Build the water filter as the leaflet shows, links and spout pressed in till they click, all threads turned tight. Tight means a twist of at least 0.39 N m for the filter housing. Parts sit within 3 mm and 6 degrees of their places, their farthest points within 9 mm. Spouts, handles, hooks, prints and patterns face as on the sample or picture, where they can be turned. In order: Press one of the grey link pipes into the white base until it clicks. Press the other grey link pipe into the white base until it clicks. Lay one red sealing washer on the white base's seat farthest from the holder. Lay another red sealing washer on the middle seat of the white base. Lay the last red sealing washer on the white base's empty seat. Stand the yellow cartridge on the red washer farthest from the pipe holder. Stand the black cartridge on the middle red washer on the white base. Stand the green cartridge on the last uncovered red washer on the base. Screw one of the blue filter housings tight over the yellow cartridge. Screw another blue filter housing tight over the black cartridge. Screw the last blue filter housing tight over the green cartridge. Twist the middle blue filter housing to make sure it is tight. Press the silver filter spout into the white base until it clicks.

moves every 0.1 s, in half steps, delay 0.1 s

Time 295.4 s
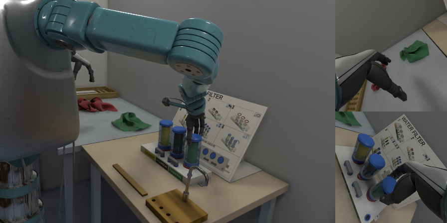C516 R530585466500600500544499590061t515509624i521585625m504585626e514505379 L402558560500600500445500416096t515512623i521394624m504394625e314511542

R487456520500502500500
R470468543500504500500e512502529
R454482562498506501500e520508553
R452500569500506500500e521516567
R456518561
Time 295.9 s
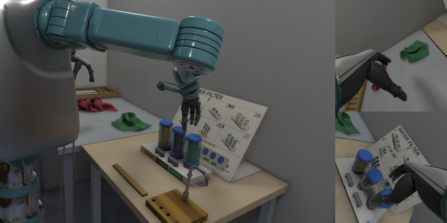C516 R524575474500600500547500588062t515508624i521585625m504585626e516504383 L401558559500600500445500416096t515512623i521394624m504394625e314511542

R470532540500502500500
R486540518
R496544505
R498540501
R500524500
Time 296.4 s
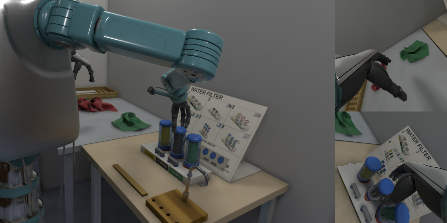C516 R517583483500600500549500587062t515508624i521585625m504585626e518509394 L401558560500600500445500416096t515512623i521394624m504394625e314511542

hold
hold
R500500500
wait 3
R503500500
hold
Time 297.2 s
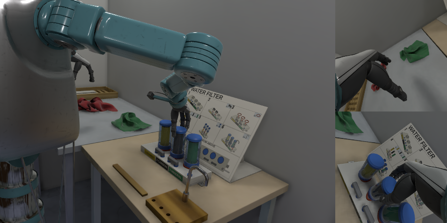C516 R517586483500600500548500587062t515508624i521585625m504585626e518511395 L401558560500600500445500416096t515512623i521394624m504394625e314511542

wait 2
Rt500505500i500495500m500495500
R499500498
Rt500505500i500495500m500495500
R500500500500502500500t500505500i500495500m500494500
R500500500500510500500i500495500m500494500
